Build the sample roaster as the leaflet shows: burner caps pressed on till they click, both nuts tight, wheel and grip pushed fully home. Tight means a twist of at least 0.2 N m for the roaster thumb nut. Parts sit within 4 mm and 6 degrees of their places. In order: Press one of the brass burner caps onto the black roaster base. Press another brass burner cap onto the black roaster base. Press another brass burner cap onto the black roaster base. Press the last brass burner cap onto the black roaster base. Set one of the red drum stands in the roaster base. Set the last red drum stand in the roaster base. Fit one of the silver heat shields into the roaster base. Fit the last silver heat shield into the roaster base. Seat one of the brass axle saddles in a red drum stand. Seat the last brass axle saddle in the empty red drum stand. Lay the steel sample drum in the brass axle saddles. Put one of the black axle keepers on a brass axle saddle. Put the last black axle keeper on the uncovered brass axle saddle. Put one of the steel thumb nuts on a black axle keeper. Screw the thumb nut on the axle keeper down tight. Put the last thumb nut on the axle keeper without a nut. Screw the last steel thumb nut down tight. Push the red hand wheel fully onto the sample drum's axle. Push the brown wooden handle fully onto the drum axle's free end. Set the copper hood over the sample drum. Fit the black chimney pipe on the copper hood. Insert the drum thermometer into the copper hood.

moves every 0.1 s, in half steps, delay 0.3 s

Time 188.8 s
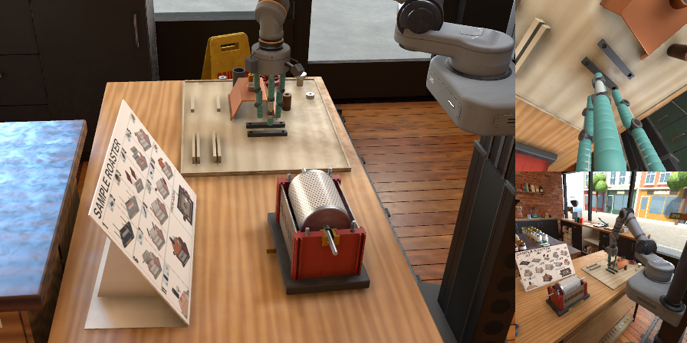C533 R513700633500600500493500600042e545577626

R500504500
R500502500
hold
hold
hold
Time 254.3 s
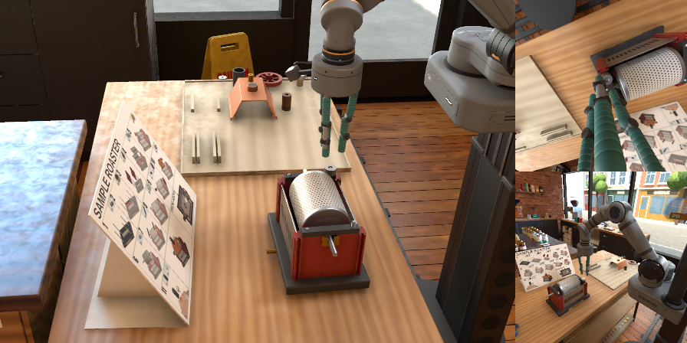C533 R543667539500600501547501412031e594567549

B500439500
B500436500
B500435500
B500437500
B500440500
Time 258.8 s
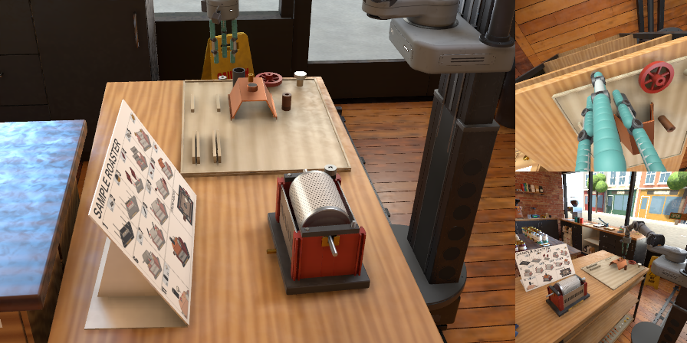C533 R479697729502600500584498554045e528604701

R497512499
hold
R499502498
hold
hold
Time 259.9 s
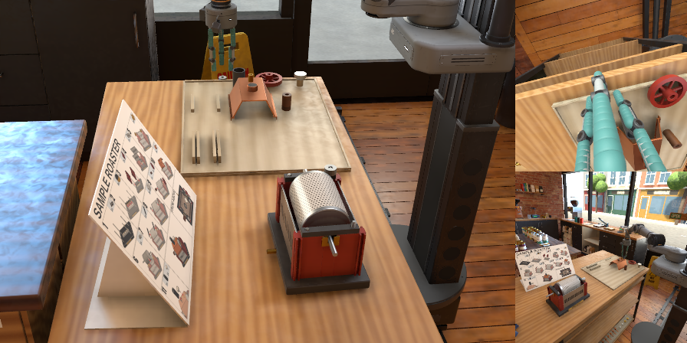C533 R478704731500600501582499558048e527611705

R501518493
R501520493
R500520496
R500518496
R501512497
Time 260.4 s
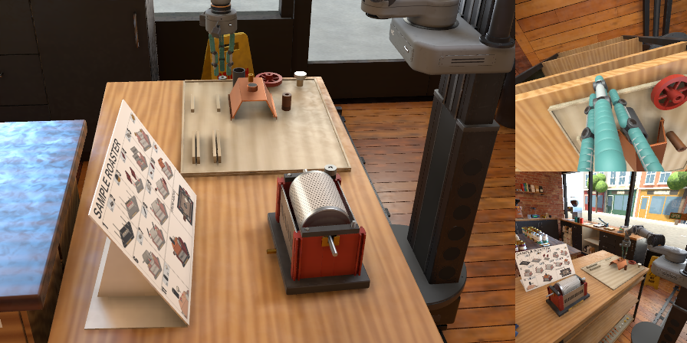C533 R478709730501600499582500557031e526615704

R499508498500500500497
R499504498
hold
hold
R500500500
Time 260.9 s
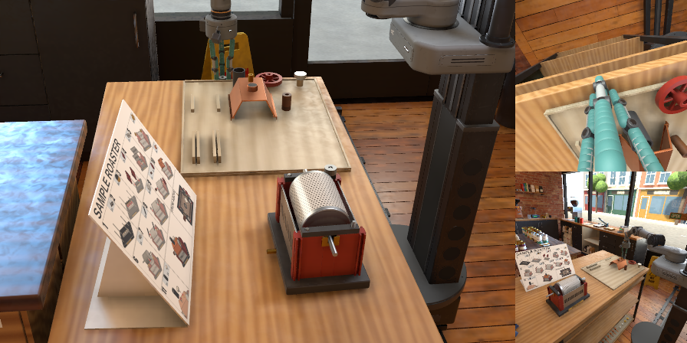C533 R478712729501600499582500557028e526617704

R500502500500500500488
hold
R500500500
hold
hold
hold
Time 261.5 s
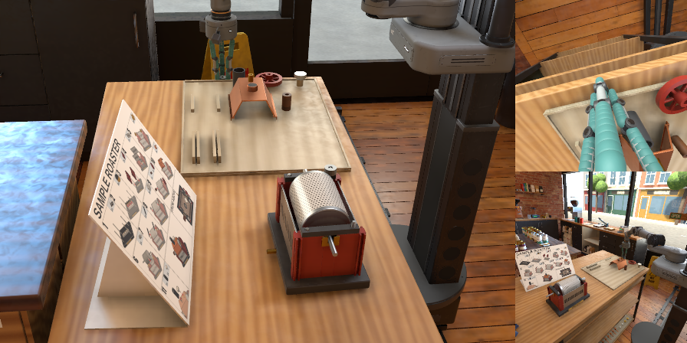C533 R478713729501600499582500557025e526617704

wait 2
R500492500
R500482500
R500466500
R502452499
R502436499500500500500
R500426500
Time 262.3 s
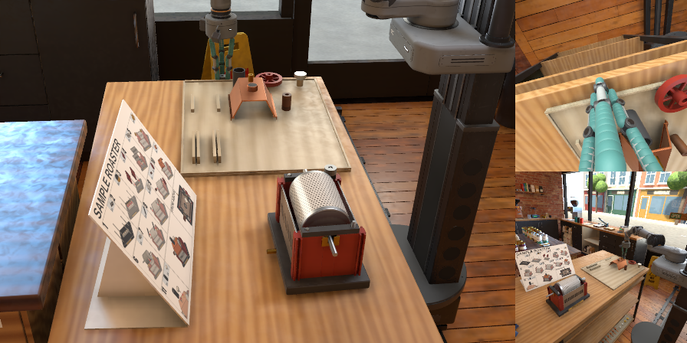C533 R478710729501600500582500557024e526614703

R502428499
R502440499
R500460500
R500480500
R500492500
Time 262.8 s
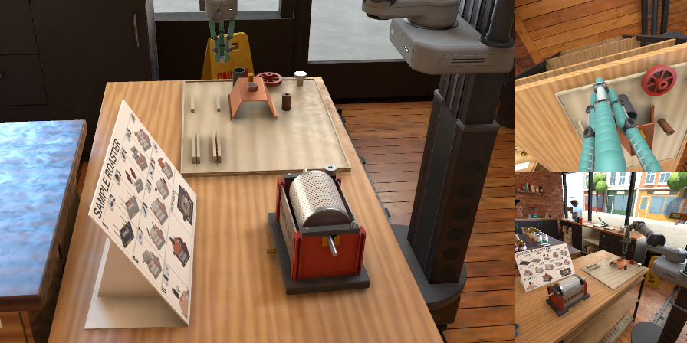C533 R478692729500600500582500557024e528601702

R500498500
hold
hold
B500503500
B500510500
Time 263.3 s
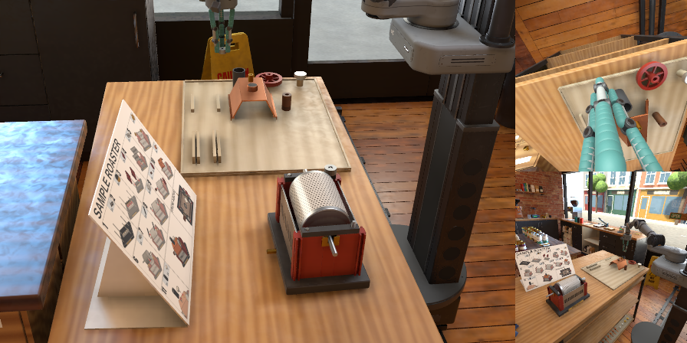C533 R478688728501600500582500557024e529600702

B500519500
B500530500
B500539500
B500547500
B500554500
B500560500
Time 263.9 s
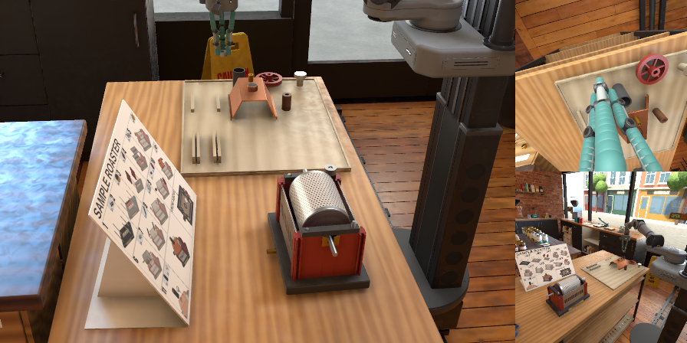C533 R479688721501600499582500557024e529600695

B500563500
B500565500
B500566500
B500566500
B500563500
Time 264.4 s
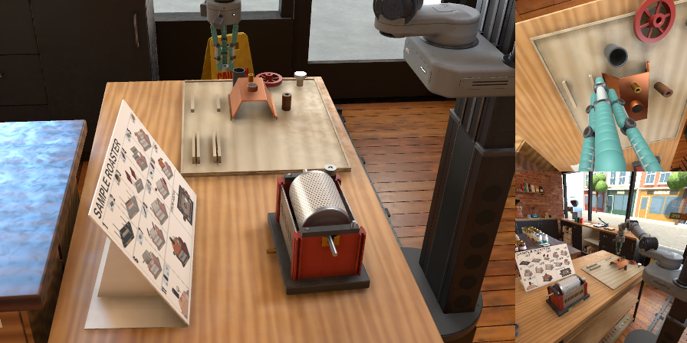C533 R482688686500600500582500557024e533600656

B500559500
B500554500
B500548500
B500540500
B500531500
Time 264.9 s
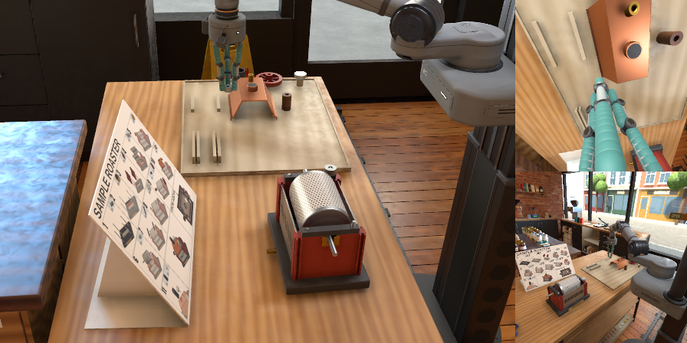C533 R486688651500600500582500557024e536600622

B500521500
B500511500
hold
hold
hold
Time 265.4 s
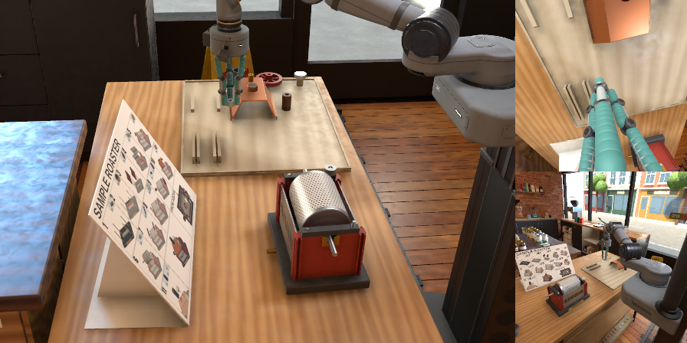C533 R487687633500600500582500557024e538600607

hold
hold
hold
hold
hold
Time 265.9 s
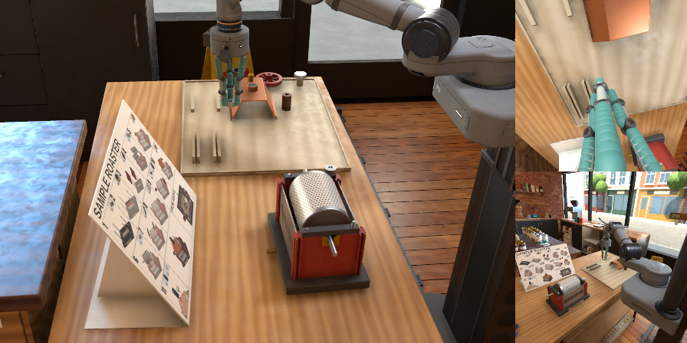C533 R487688634500600500582500557024e537600608

R505486491500492500500
R510474478500484500500
R517468457500468500500
R525470440500454500500
R528474432500448500500
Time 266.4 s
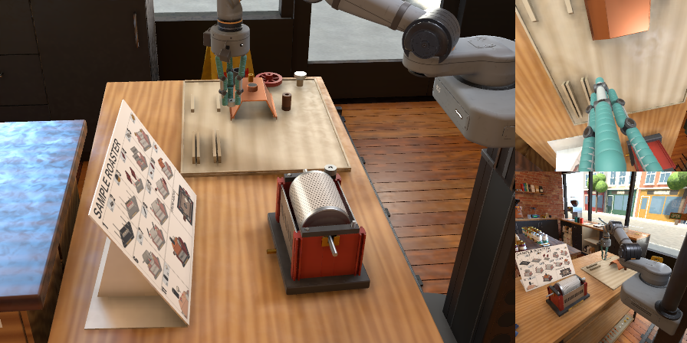C533 R488685632500600500579500562024e539596605

R530478431499446498500
R531482430499444498500
R531486430499444498500
R531486428499444498500
R531486428499444498500
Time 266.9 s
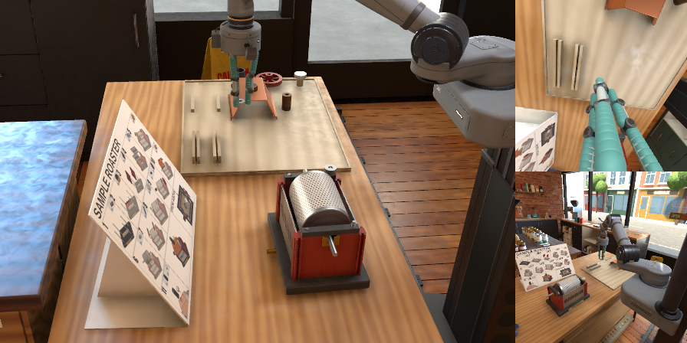C533 R496678614499600500540500592024e546583591

R531488428500444500500
R530490431500446500500
R530490431499446498500
R529490429499444498500
R531490428499444498500
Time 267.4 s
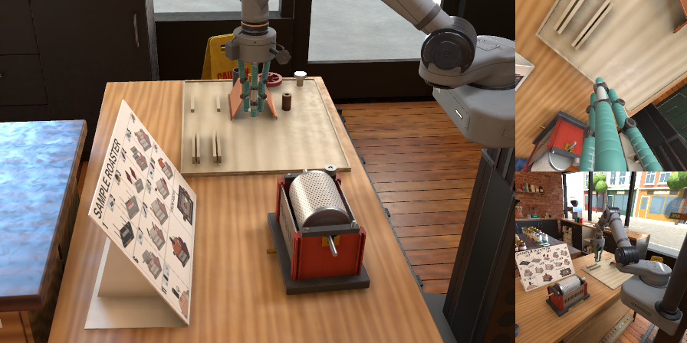C533 R504675594499600500487500599024e553573577

R531490430500446500500e529482453
R531490428500446500500e529482453
R531490428499444498500e526484457
R529490429499444498500
R530490431500446500500
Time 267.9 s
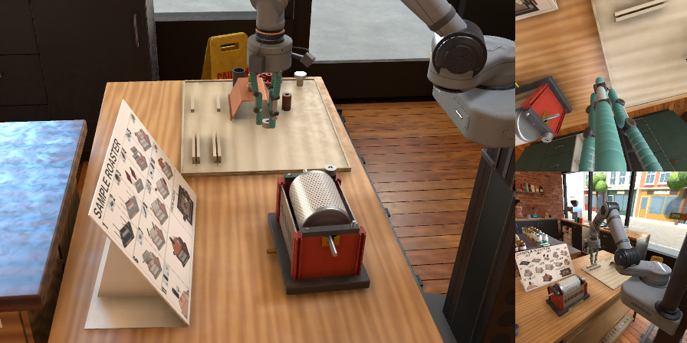C533 R512672574499600500438500578024e561567565

R531490430500444500500
R531490430499444498500
R529490429499446498500
R529492429499446498500
R530492431500444500500
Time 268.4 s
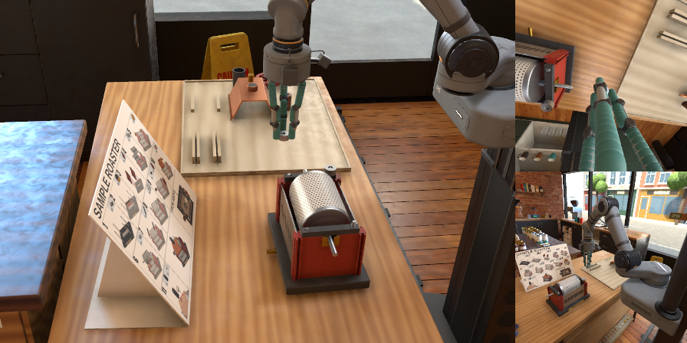C533 R521670554500600500406500534024e569562553

R531490428500444500500
R531490430499446498500
R529490429499444498500
R530492431498444501500
R531492430498446501500
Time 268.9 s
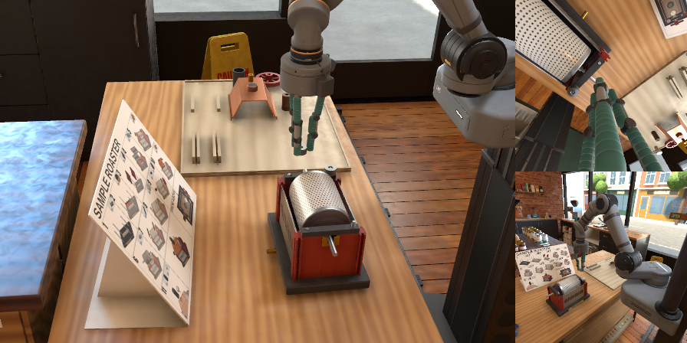C533 R529667535500600501402500481024e576559543

R531490428500446500500
R529492429499444498500
R527494430499444498500
R530496431497446499500e521506464
R530496431498444501500e521506464
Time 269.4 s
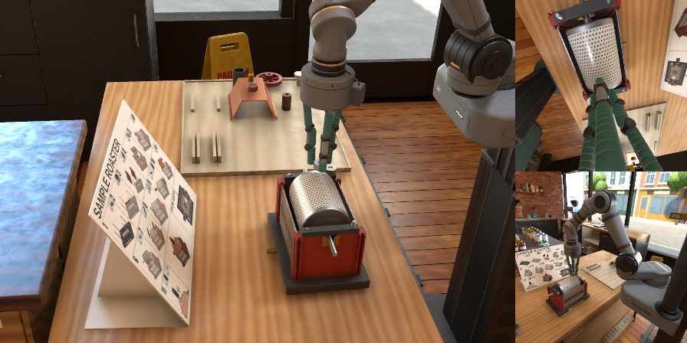C533 R537665515500600501425500433024e582558534

R531498430498444501500
R529502429500446500500
R528508432500448500500
R524518442498454501500
R519528456497466499500
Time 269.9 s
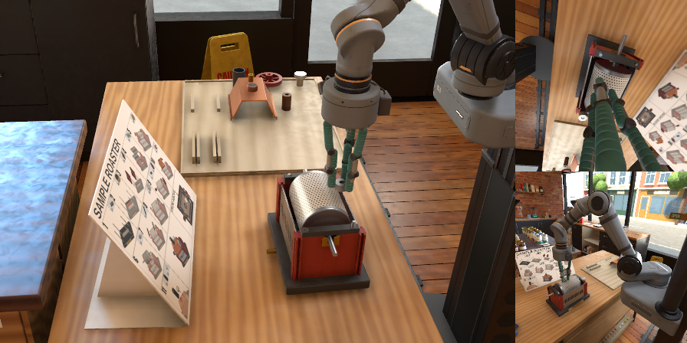C533 R546664495500600501470501405024e586560524

R509530476497482499500
R502530495
R501522502
R501512502
hold
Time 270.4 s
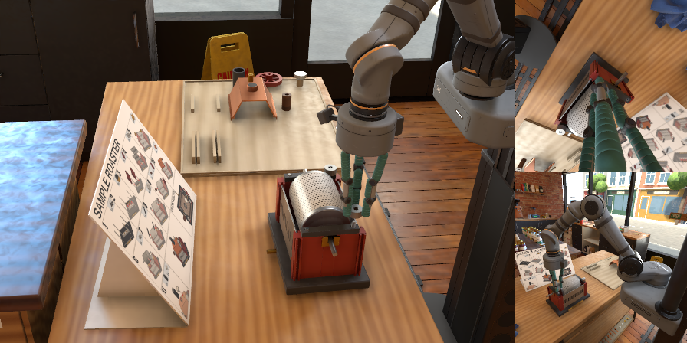C533 R550670485500600500496500400024e586563518

R498502501
hold
hold
hold
hold
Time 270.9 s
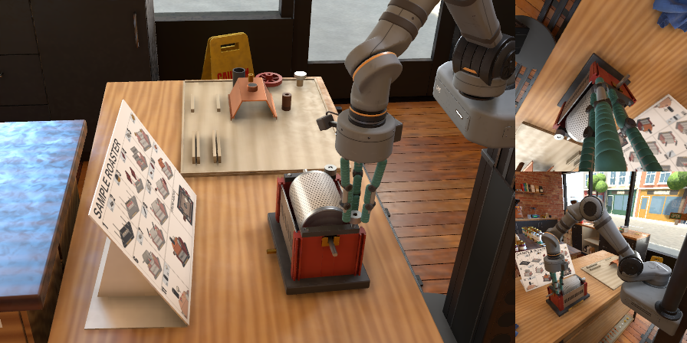C533 R550673486500600500496500400024e585564517

hold
R500498500
R500496500
R500498500501498502500
R500502500
R500506500
R500508500
R500508500
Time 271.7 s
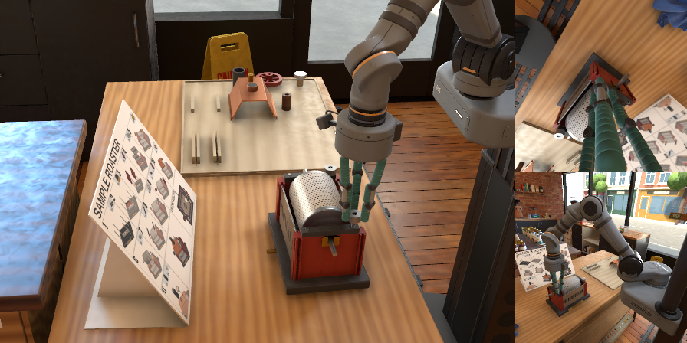C533 R550673486499600500497500400024e585564517

R500508500
R500508500
R500508500
R500506500
R500506500
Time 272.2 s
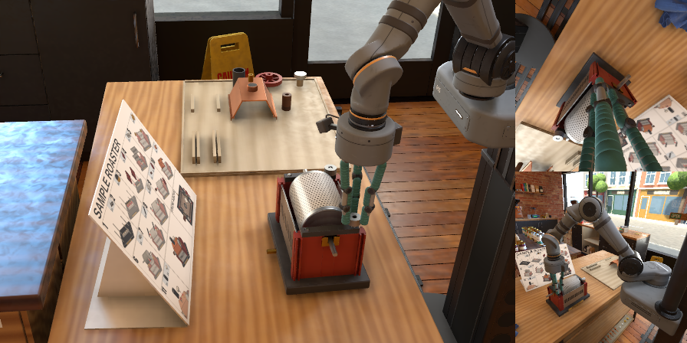C533 R550675486499600500497500400024e585565516

R500500500
hold
hold
hold
hold
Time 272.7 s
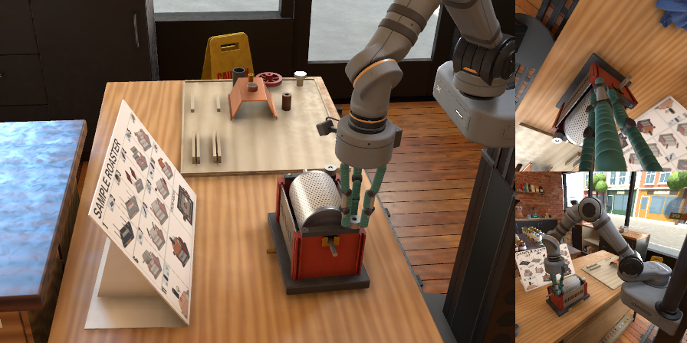C533 R550676486499600500497500400024e584565516

hold
R500500500500546500500
R500500500500594500500
R500500500500608500500
R500500500500608500500
R500500500500608500500
R500500500500608500500
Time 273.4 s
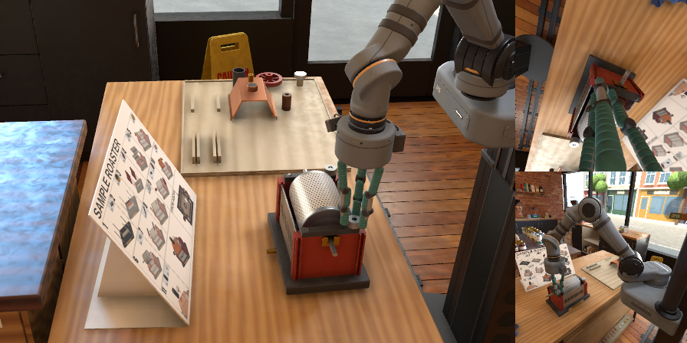C533 R550676486499600500453500412024e585566515

R500500500500610500500
R500500500500610500500e513510494
R500500500500608500500
R500500500503608501500
R500500500503610501500
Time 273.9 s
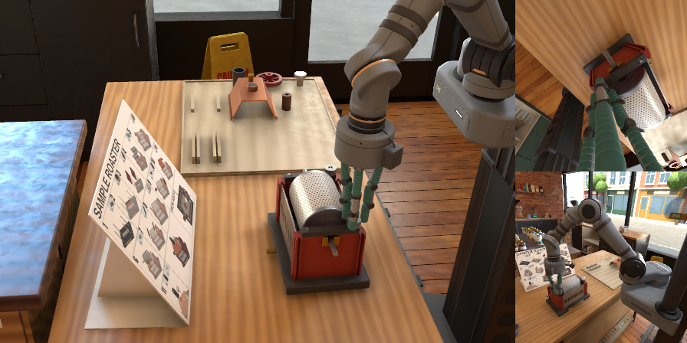C533 R550676486500600500400500497024e587567514

R500500500500610500500
R500500500499608503500
R500500500501610502500
R500500500500610500500
R500500500500608500500e511512499
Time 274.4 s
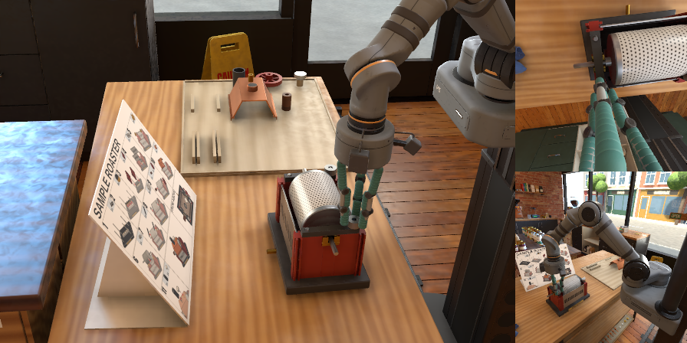C533 R550676486500600500447500585024e589569514

R500500500501608502500
R500500500501610502500
R500500500501610502500
R500500500501608502500
R500500500501610502500
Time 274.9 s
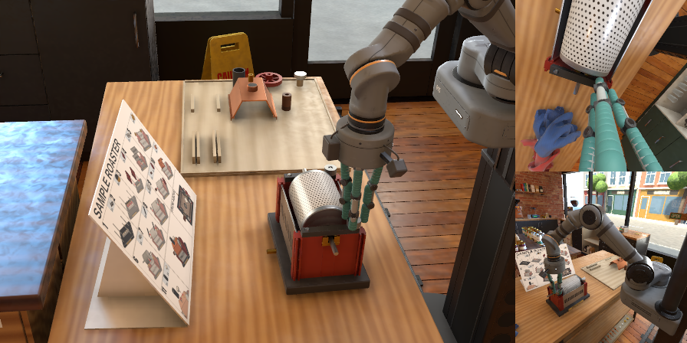C533 R550676486500600500538500593024e591571513

R500500500501610502500
R500500500501610502500
R500500500500608500500e506514499
R500500500500610500500
R500500500501610502500
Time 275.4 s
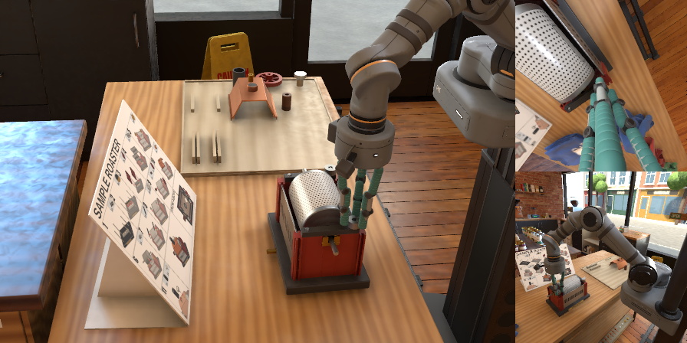C533 R550676486499600500599501513024e593573513

R500500500501608502500
R500502500500600500500e507514501
R500502500500562500500
R500500500500522500500
hold
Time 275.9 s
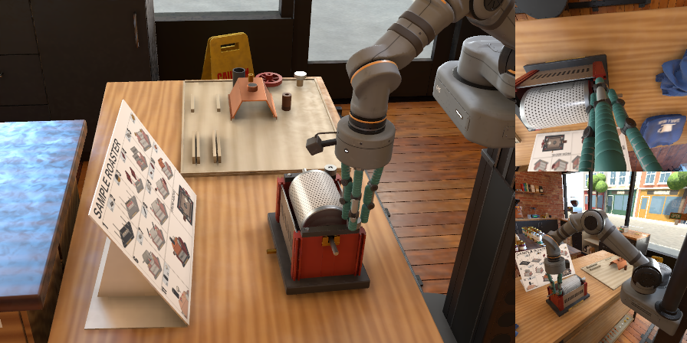C533 R550676486499600500553501415024e595576513

hold
R500502500500500500510
R500502500500502500505
hold
hold
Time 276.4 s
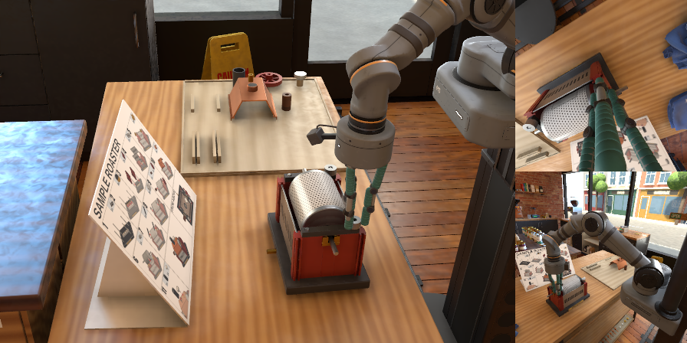C533 R550676486499600500536501407024e595577513

R500496500500474500500
R500492500500430500500
R499490498499400498500
R500494500499390498500e496492502
R498496501500390500500
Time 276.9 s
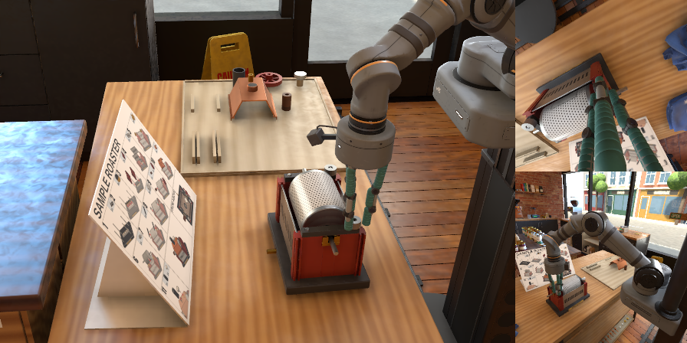C533 R550676486499600500549501413029e595576513

R500498500500392500500
R500498500500390500500
R498500501500390500500
R500500500499390498500
R502500499499392498500e496496500
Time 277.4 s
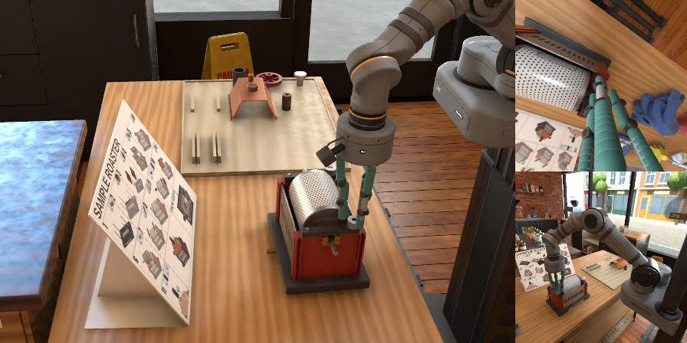C533 R550674486499600501600501498029e594573513

R500500500499392498500
R500500500500390500500
R500500500500390500500
R500500500499392498500
R500500500499392498500
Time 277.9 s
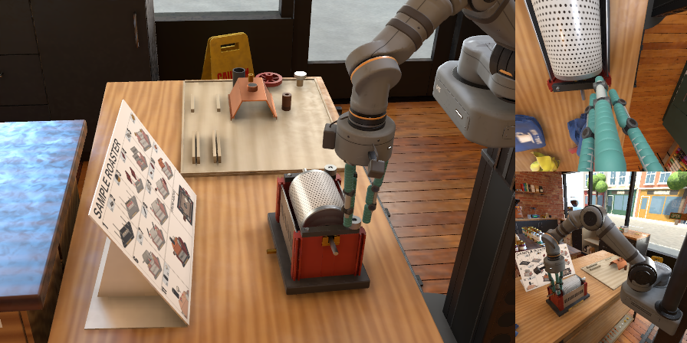C533 R550674486500600501560500580029e592572513

R500500500499390498500
R500500500499392498500e496498502
R500500500499392498500
R500500500500392500500
R498500501500390500500
